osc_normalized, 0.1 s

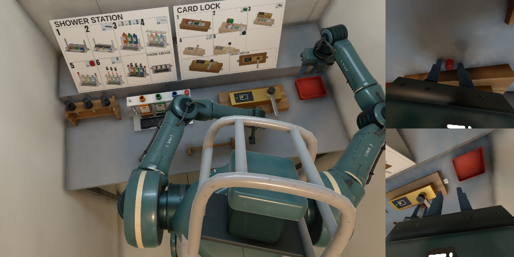R 581 -357 190, 1 0 -100, 0 -100 0, 34. L 438 -159 17, 31 -13 -94, 36 93 -1, 38. Base. Camera 8 100 1089, 35 0 -94, 0 -100 0

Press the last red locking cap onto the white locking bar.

[0.000, 0.000, 0.000, 0.000, 0.000, 0.000, 0.38, 0.000, 0.000, 0.000, 0.000, 0.000, 0.000, 0.80, 0.000, 0.000, 0.000]
